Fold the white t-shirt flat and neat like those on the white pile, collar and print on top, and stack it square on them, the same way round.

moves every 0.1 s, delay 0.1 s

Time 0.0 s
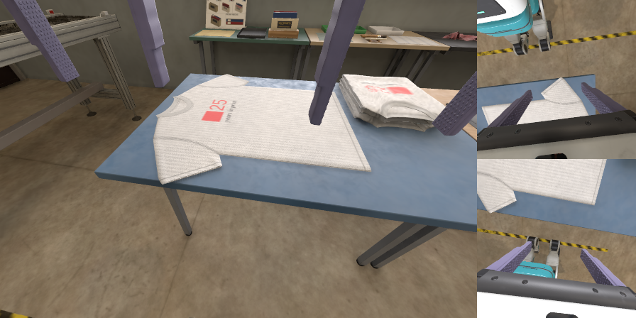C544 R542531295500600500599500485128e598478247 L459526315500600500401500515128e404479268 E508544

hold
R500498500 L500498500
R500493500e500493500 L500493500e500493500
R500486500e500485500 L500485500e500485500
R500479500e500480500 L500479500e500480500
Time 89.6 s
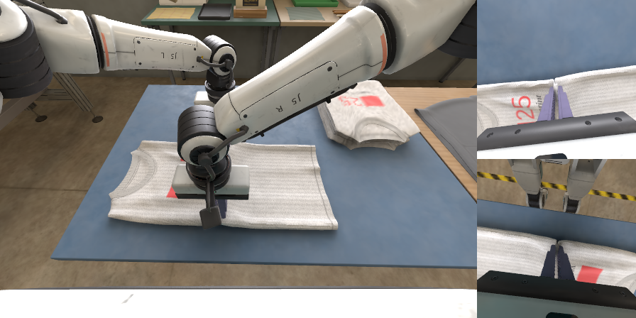C553 R490610292500600500400500503007e557508299 L492610348500600500600500497008e436520303 E500553

R500479499e505487495 L500480500
R500479499e505487495 L500479500
R500479500e506489495 L500479500
R500479500 L500478501
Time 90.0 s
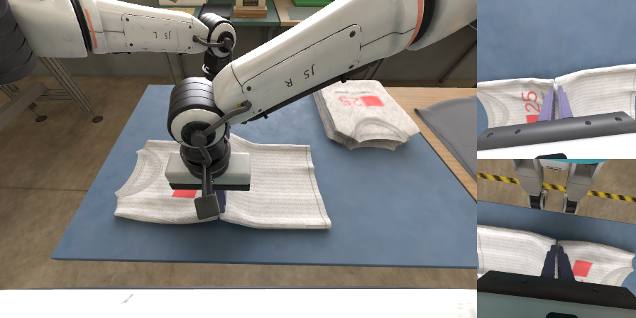C553 R490601292500600500400500503007e559503297 L492601349500600500600500497008e435516302 E500553

R500479500 L500479500
R500480500 L500479500
R500481500 L500481500
R500482501 L500482500
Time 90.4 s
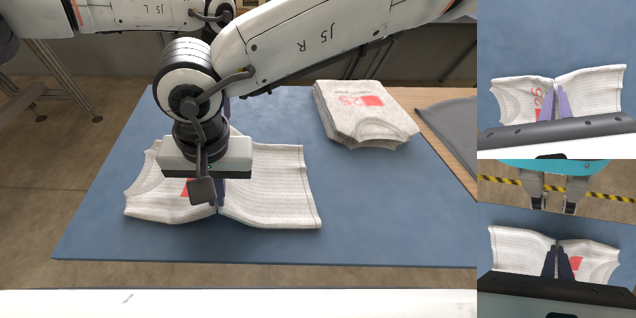C553 R490591292500600500400500503007e561498295 L492591349500600500600500497008e435511301 E500553

R500483501 L500483500
R500484500 L500484500
R500486499 L500485500
R500488500 L500487500
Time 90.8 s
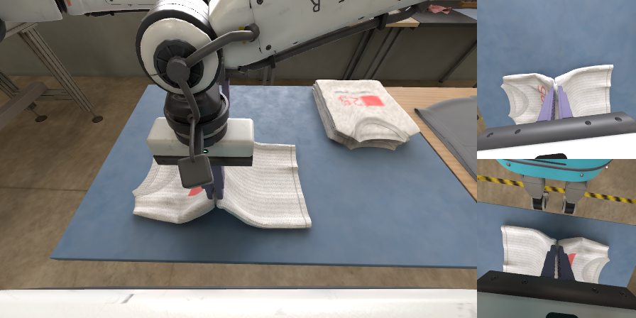C553 R491584292500600500400500503007e563495293 L492584349500600500600500497008e435508300 E500553

R500490500 L500490500
R500492500 L500493500
L500496500
R500499500
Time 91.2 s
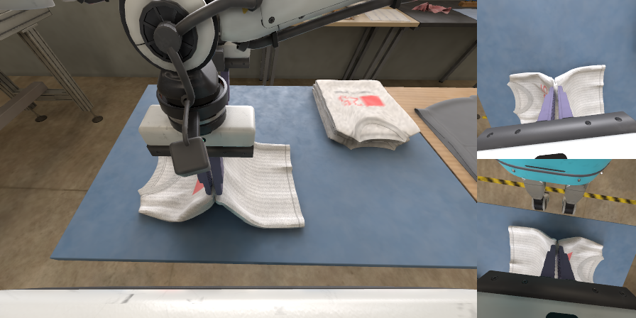C553 R491579292500600500400500503007e563494292 L492579349500600500600500497008e435506299 E500553

hold
hold
hold
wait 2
R500497500 L500498500
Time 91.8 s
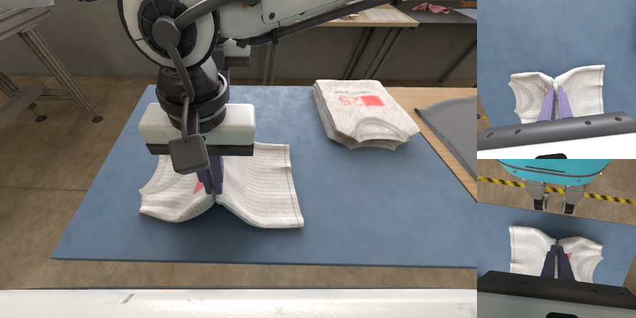C553 R491579292500600500400500503007e563494292 L492579349500600500600500497008e435506299 E500553

R500495500 L500495500
R500492500 L500491500
R500490500 L500490500
R500488500 L500488500
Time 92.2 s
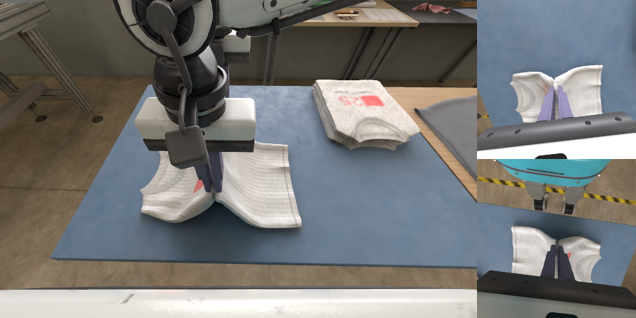C553 R491576292500600500400500503007e564493291 L492576349500600500600500497008e436506299 E500553

R500486500 L500486500
R500484500 L500484500
R500483500 L500483500
R499482500 L500482500
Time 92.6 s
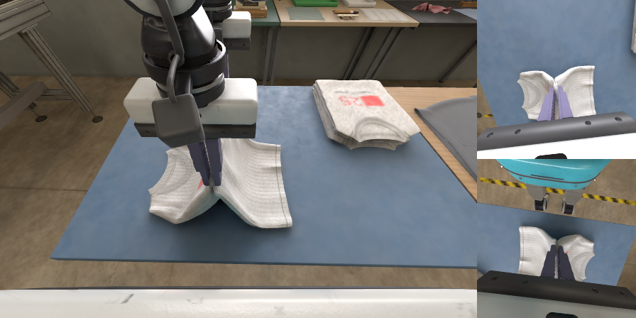C553 R491570292500600500400500503007e564491290 L492570349500600500600500497008e436503298 E500553

R500481500 L500481500
R500480500 L500480500
R500480500 L500479500e505490495
R500479500 L500479500e506490495
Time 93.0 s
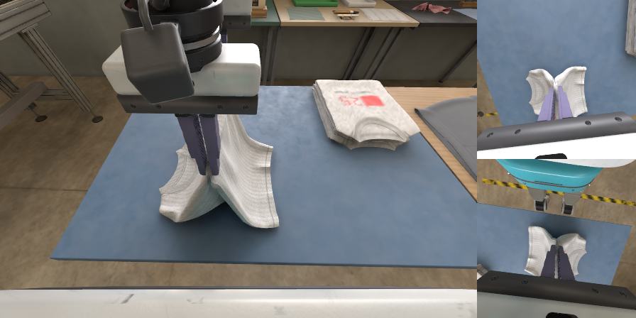C553 R490561292500600500400500503007e565488288 L492561349500600500600500497008e438500296 E500553

R500478500 L500479500
R500479500 L500479499
R500479500 L500478500
R500479499 L500478500
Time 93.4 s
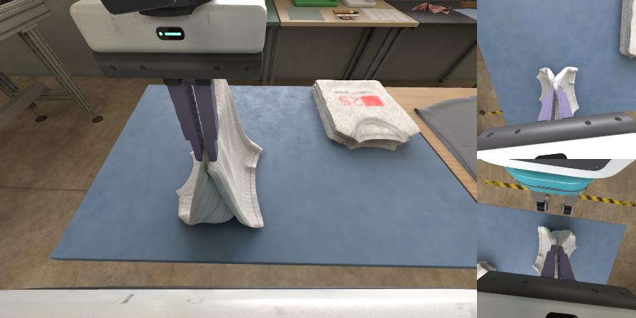C553 R490552292500600500400500503007e565486286 L492552349500600500600500497008e440497295 E500553

R500479500 L500480500
R500480501 L500481500
R500481500500500499500 L500481500500500499500
R500482500500500498500 L500481500500500498500
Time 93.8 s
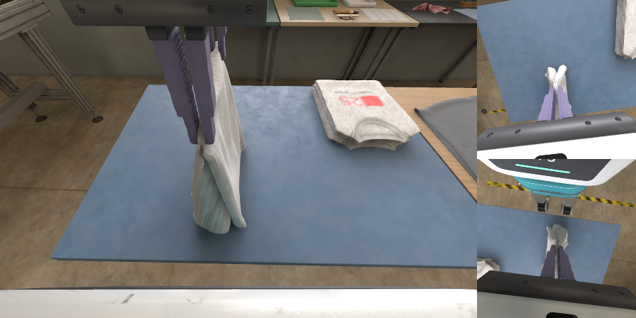C553 R491543292500600500400500503007e565483284 L491543349500600500600500497008e444495293 E500553

R500483500500500497500 L500483500500500497500
R500485500 L500485500
R500486500500500498500 L500486500500500498500
R500488500500500498500 L500487500500500498500
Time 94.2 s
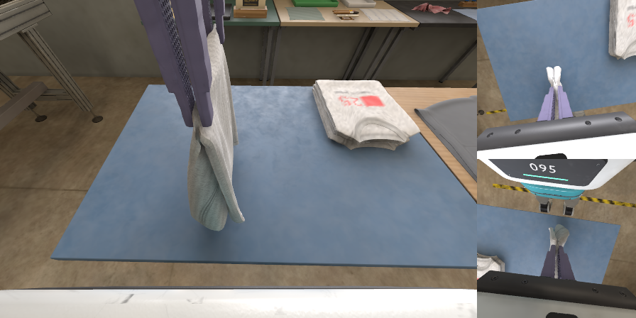C553 R491536292504600499400504503007e562481282 L492536349504600500600496497008e446493292 E500553

R499490499500500498500 L500489500500500498500
R500492500500500498500 L500492500500500498500
R500494500 L500494500
R500497500500500499500
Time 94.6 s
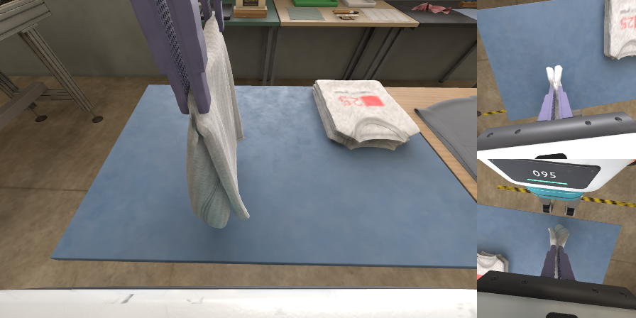C553 R490532292507600499400507503007e559479280 L492532349507600500600493497008e447492291 E500553

hold
hold
hold
hold
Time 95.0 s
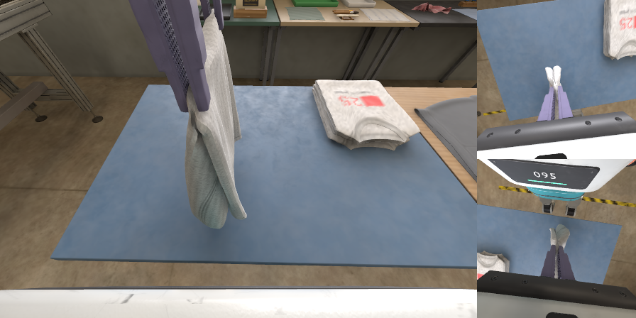C553 R490532292507600499400507503007e558479280 L492531349507600500600493497008e447492291 E500553

hold
hold
hold
hold
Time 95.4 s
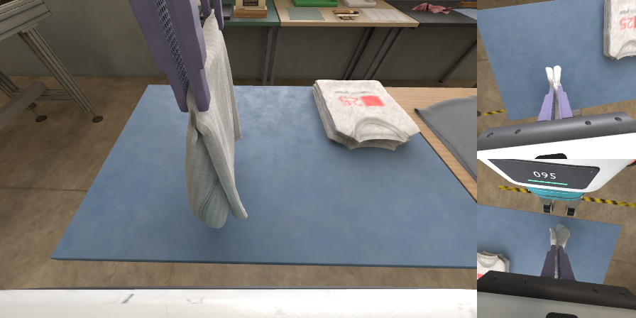C553 R490532292507600499400507503007e558479280 L492532349507600500600493497008e447492291 E500553

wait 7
R501499500 L500499500500499499500
R501499500500499499500 L499499500
R502498500500498499500 L498498500500498499500
R503498500500497498500 L498498500500497498500
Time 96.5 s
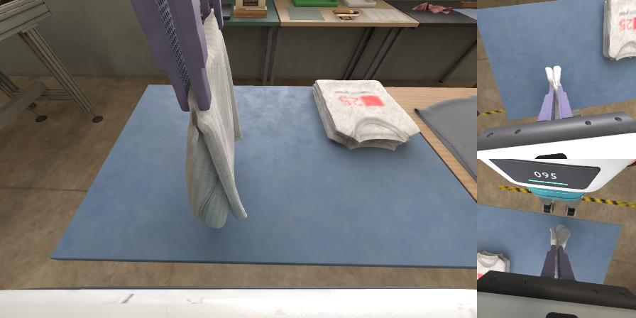C553 R491531292508600499400508502007e558479280 L491531349508600500600492498008e446492291 E500553

R505497501500496498500 L498497501500496497500
R506497501500495497500 L496497501500495497500
R507497502500494497500e499495495 L495497500500494497500
R508497502500493496500e499493492 L495496500500494496500
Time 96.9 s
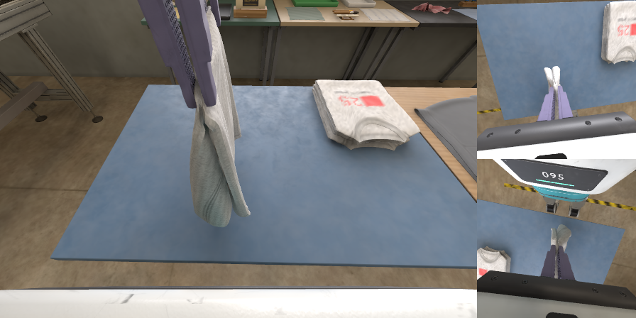C553 R493530292511599500401511496007e558479280 L490530349511599501599489504008e443491291 E500553

R509496502501493496500e499492491 L494495501500493496500
R510496502501492495500e500491490 L494496500500492496500
R512495503501491495500e500490489 L494496500501491495500
R512495503501490495500e502493491 L493495500501490495500
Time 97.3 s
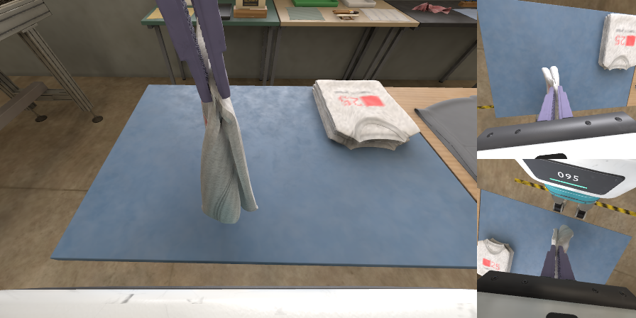C553 R497529293516599502402517486007e558476276 L488529349517599502597483515008e437490290 E500553

R512496504501489495500e503494492 L492496499501489495500
R513497505501488495500e504493491 L492496499501489495500
R514497506502488495500e506495493 L491496498502488495500
R515496507502488495500e507497496 L491496497502487495500
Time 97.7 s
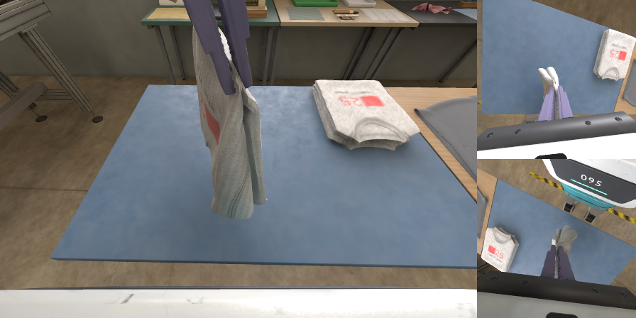C553 R502527295523597507408524470007e559472272 L484527349523597507592476530008e427489288 E500553

R515496507502487495500e508496494 L492497497502487495500
R515496508503486495500e509493490 L492497497502487495500
R516497509503486495500e511495492 L491497495502486496500
R515497510503486496500e513498497 L491496494502486496500
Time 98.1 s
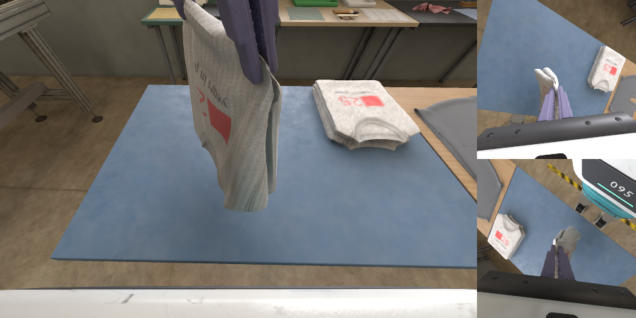C553 R509526298528595515417531454007e562470269 L481526348528595516583468546008e416488283 E500553

R515496511502486496500e515501499 L492496494502486496500
R515496511502486496500 L493496493503486497500
R514496511503486497500 L493496492503486497500e486492482
R513495512503485498500 L493495492502485497500
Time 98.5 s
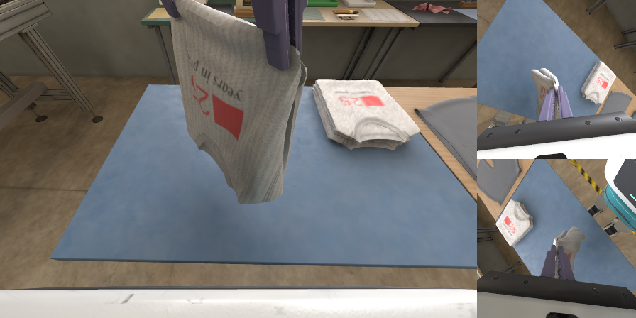C553 R515524303529593525431538439007e569470268 L477524345529592525569462561008e408486277 E500553

R513495513503485497500 L494495491502485498500
R512496513503486497500 L495496491503486498500
R511495513503486498500 L495495490503486498500
R510495513503486498500 L496494490502486498500
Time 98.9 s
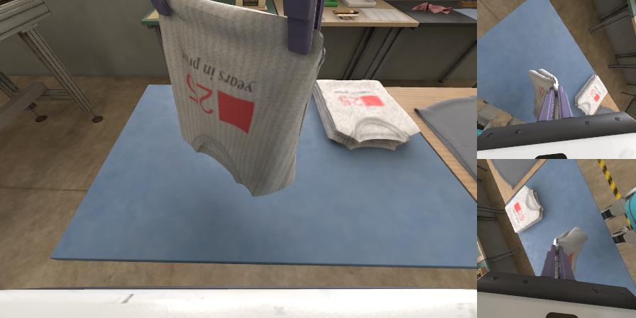C553 R521522308526590535447543427007e576472269 L474522341526590535552456573008e403482269 E500553

R510495513503487499500 L496494490502487499500
R509495513502487499500 L497495490502487499500
R508495513502487499500 L498495490502487499500
R507495513503488499500 L498495490502488499500
